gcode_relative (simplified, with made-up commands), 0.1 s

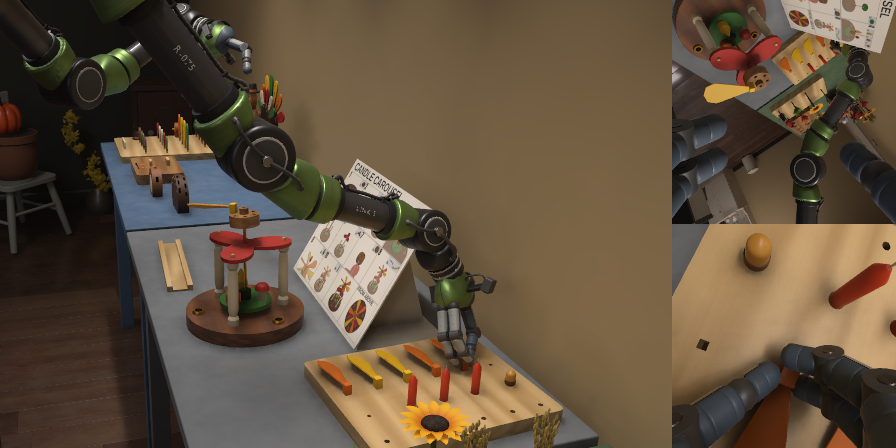R 570 -535 49, -26 -45 -86, -96 1 29, 3, tips 0 -11 144, 12 7 145, -12 11 147. L 623 128 449, -31 -72 -62, 49 -68 55, 70, tips 0 44 145, 12 -43 146, -12 -43 146. Base. Camera -493 -1123 685, 73 61 -32, 65 -76 3

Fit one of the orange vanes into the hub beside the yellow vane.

T1 G91 G1 X0.0 Y0.0 Z0.0 A0.0 B0.0 C0.0 S0.0
T2 G91 G1 X0.0 Y0.0 Z0.0 A0.0 B0.0 C0.0 S70.2
